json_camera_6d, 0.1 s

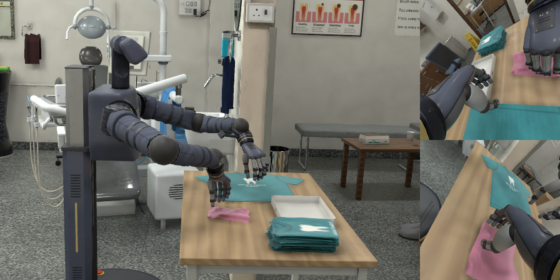R 18 235 2093, -3 98 21, 25 -20 95, 44, tips 15 17 124, 21 76 125, 4 76 125, -13 77 121, -28 79 109. L 168 146 2180, 3 100 9, -47 -6 88, 43, tips 15 -18 124, 21 -76 125, 4 -76 125, -13 -76 122, -28 -78 109. Base. Camera 705, 3 -98 -21
{"right": {"position": [0.018, 0.235, 2.093], "rotation": [-0.969, -0.080, 0.234, 0.245, -0.196, 0.949], "gripper": 0.044, "thumb": [0.015, 0.017, 0.124], "index": [0.021, 0.076, 0.125], "middle": [0.004, 0.076, 0.125], "ring": [-0.013, 0.077, 0.121], "little": [-0.028, 0.079, 0.109]}, "left": {"position": [0.168, 0.146, 2.180], "rotation": [-0.885, 0.069, -0.461, -0.465, -0.061, 0.883], "gripper": 0.043, "thumb": [0.015, -0.018, 0.124], "index": [0.021, -0.076, 0.125], "middle": [0.004, -0.076, 0.125], "ring": [-0.013, -0.076, 0.122], "little": [-0.028, -0.078, 0.109]}, "base": [0.000, 0.000, 0.000]}

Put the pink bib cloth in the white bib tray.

{"right": {"position": [0.018, 0.235, 2.093], "rotation": [-0.969, -0.081, 0.233, 0.245, -0.196, 0.950], "gripper": 0.044, "thumb": [0.015, 0.017, 0.124], "index": [0.021, 0.076, 0.125], "middle": [0.004, 0.076, 0.125], "ring": [-0.013, 0.077, 0.121], "little": [-0.028, 0.078, 0.109]}, "left": {"position": [0.168, 0.146, 2.180], "rotation": [-0.885, 0.069, -0.461, -0.465, -0.061, 0.883], "gripper": 0.043, "thumb": [0.015, -0.018, 0.124], "index": [0.021, -0.076, 0.125], "middle": [0.004, -0.076, 0.125], "ring": [-0.013, -0.076, 0.122], "little": [-0.028, -0.079, 0.109]}, "base": [0.000, 0.000, 0.000]}
